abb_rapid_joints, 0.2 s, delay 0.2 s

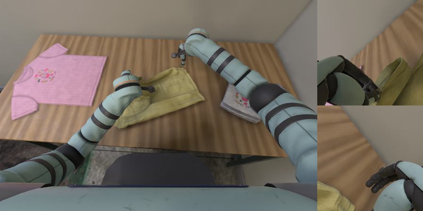R joints 55 26 -43 71 50 -76 62, 625 -112 93, 0 1 -100, 100 9 0, 50, tips 13 8 105, 18 70 105, 3 70 105. L joints 22 12 -33 113 17 -115 91, 470 125 102, 19 9 -98, -93 -31 -21, 0, tips 13 -38 102, 15 -48 105, 3 -45 103. Torso joints 300. Base. Head 0 58. Camera 97 0 609, 47 0 -88, 0 -100 0
T_ROB_R: MoveAbsJ [55.1,25.6,-43.3,70.5,50.4,-76.2,62.0], vmax, fine, tool0;
T_ROB_R: g_MoveTo 49.7;
T_ROB_R: Set_thumb [12.8,8.0,104.5];
T_ROB_R: Set_index [17.6,70.2,105.3];
T_ROB_R: Set_middle [3.0,70.3,105.5];
T_ROB_L: MoveAbsJ [22.2,12.4,-33.1,112.9,16.7,-114.9,90.9], vmax, fine, tool0;
T_ROB_L: g_MoveTo 0.0;
T_ROB_L: Set_thumb [13.0,-37.9,101.6];
T_ROB_L: Set_index [14.7,-48.2,104.6];
T_ROB_L: Set_middle [3.1,-44.8,103.4];
Set_torso [299.5];
Set_base [0.0,0.0,0.0];
Set_head [0.0,57.9];

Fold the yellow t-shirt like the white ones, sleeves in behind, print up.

T_ROB_R: MoveAbsJ [55.1,25.6,-43.3,70.5,50.4,-76.1,61.9], vmax, fine, tool0;
T_ROB_R: g_MoveTo 50.0;
T_ROB_R: Set_thumb [13.2,8.3,104.5];
T_ROB_R: Set_index [17.6,69.8,105.3];
T_ROB_R: Set_middle [3.1,69.9,105.5];
T_ROB_L: MoveAbsJ [18.9,14.0,-38.4,116.2,13.3,-114.3,93.3], vmax, fine, tool0;
T_ROB_L: g_MoveTo 0.2;
T_ROB_L: Set_thumb [16.2,-57.0,91.5];
T_ROB_L: Set_index [16.6,-31.0,97.0];
T_ROB_L: Set_middle [3.7,-39.1,100.5];
